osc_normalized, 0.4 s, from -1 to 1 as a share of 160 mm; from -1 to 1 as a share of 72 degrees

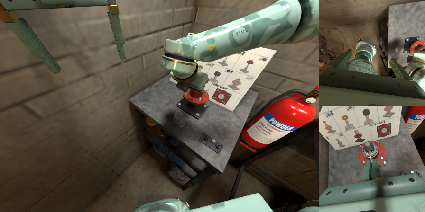R 495 -208 167, 38 -51 -77, -80 -60 0, 5. L 406 82 344, 2 -1 -100, 30 -95 1, 110. Base. Camera 179 -14 431, 67 -12 -73, -17 -98 0

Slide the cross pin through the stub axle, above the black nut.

[0.026, -0.026, -0.008, 0.000, 0.000, 0.000, 1.00, 0.000, 0.000, 0.000, 0.000, 0.000, 0.000, -1.00, 0.000, 0.000, 0.000]
